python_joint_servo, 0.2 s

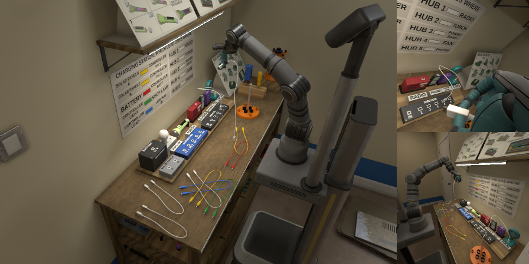R joints -85 27 -109 73 6 83 44, 451 -20 476, 9 5 -99, 52 -86 0, 0, tips 14 30 91, 15 47 93, 5 38 51. Torso joints 571. Base. Camera -20 1101 1002, 38 -71 -60, -88 -47 0
arm.servo_j([-1.489, 0.464, -1.897, 1.279, 0.099, 1.443, 0.765])
arm.gripper.move(0.000)
arm.move_thumb(0.014, 0.030, 0.091)
arm.move_index(0.015, 0.047, 0.093)
arm.move_middle(0.005, 0.038, 0.051)
torso.move(0.571)
base.move(0.000, 0.000, 0.000)

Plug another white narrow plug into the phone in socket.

arm.servo_j([-1.489, 0.464, -1.898, 1.279, 0.099, 1.443, 0.766])
arm.move_thumb(0.016, 0.042, 0.085)
arm.move_index(0.018, 0.034, 0.084)
arm.move_middle(0.005, 0.039, 0.052)
